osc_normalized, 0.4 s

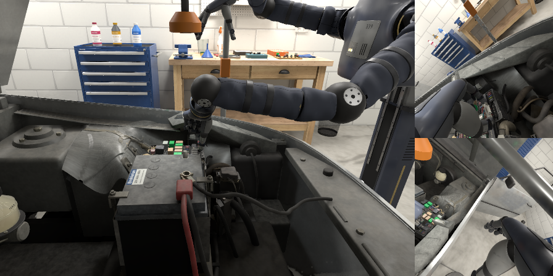R 600 -49 1134, 0 0 -100, 100 0 0, 96, tips 15 -12 123, 21 106 124, 4 106 125, -13 107 122, -28 104 102. L 657 185 847, 9 -7 -99, -7 99 -8, 16, tips 15 -25 124, 16 -68 125, 7 -45 63, -10 -42 56, -22 -42 51. Camera 674 879 1173, -5 -91 -41, -100 5 1

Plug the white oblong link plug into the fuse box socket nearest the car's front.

[0.000, 0.000, 0.000, 0.000, 0.000, 0.000, -1.00, 0.000, 0.000, 0.000, 0.000, 0.000, 0.000, 0.000, 0.000, 0.000, 0.000, 0.000, 0.000, 0.000, 0.000, 0.000, -0.003, -0.060, -0.123, -0.004, 0.000, -0.020, 0.97, 0.000, 0.000, 0.000, 0.000, 0.000, 0.000, 0.000, 0.000, 0.000, 0.000, -0.011, -0.005, 0.000, 0.000, 0.000]
